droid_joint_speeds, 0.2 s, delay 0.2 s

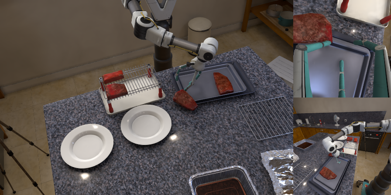R joints 86 -1 -104 63 -96 101 74, 507 32 34, -6 -44 -89, -99 16 -2, 82, tips 0 -48 199, 42 24 200, -41 21 195. Torso joints 449. Base. Camera 1710 -300 1258, -68 6 -73, 16 98 -7

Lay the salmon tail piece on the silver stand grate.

[0.00, -0.01, 0.00, -0.01, 0.00, 0.00, 0.00, 0.34, 0.000, 0.000, 0.000, 0.000, 0.000, 0.000, 0.017, -0.006, 0.008, 0.000, 0.000, 0.000, 0.00]
